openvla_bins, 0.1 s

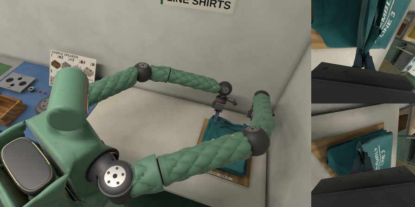R 569 162 1382, -18 93 31, -32 24 -91, 9. L 374 105 1436, -18 93 31, -32 24 -92, 8. Base. Camera 2059, 0 -70 -72

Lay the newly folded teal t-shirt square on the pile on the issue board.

130 129 135 127 128 129 13 130 129 134 126 127 129 10 128 128 128
